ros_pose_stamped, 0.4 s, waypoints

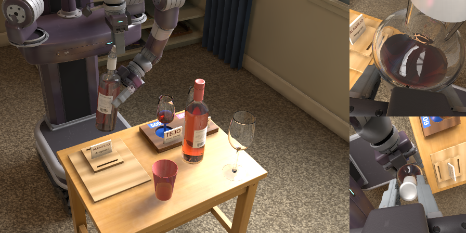R 262 45 783, 6 2 -100, 98 -17 6, 30. L 261 -1 597, 15 -86 -49, -98 -18 0, 75. Base. Camera 1357 -473 1416, -66 46 -60, 54 84 5
right_pose: {position: {x: 0.2617, y: 0.0452, z: 0.7826}, orientation: {x: 0.764, y: 0.644, z: 0.032, w: 0.012}}
right_gripper: {position: 0.0297}
left_pose: {position: {x: 0.2614, y: -0.0012, z: 0.5968}, orientation: {x: 0.663, y: -0.552, z: 0.386, w: 0.325}}
left_gripper: {position: 0.0748}
base: {forward: 0.0000, left: 0.0000, turn_left: 0.000}

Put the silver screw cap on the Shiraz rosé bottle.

right_pose: {position: {x: 0.2593, y: 0.0312, z: 0.7808}, orientation: {x: 0.764, y: 0.644, z: 0.033, w: 0.011}}
right_gripper: {position: 0.0200}
left_pose: {position: {x: 0.2612, y: -0.0008, z: 0.5989}, orientation: {x: 0.662, y: -0.552, z: 0.388, w: 0.327}}
left_gripper: {position: 0.0660}
base: {forward: -0.0002, left: 0.0000, turn_left: 0.000}
